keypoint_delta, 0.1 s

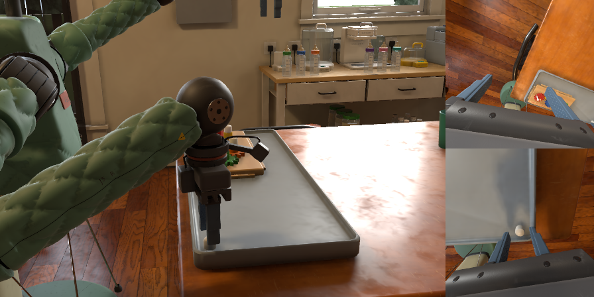R -31 363 670, 0 100 0, 27 0 -96, 40. L 147 53 1487, 0 100 0, 26 0 -96, 110. Camera 420, -1 32 95, 100 3 0

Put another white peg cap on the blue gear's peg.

R500508501500500499500500499 L500500500
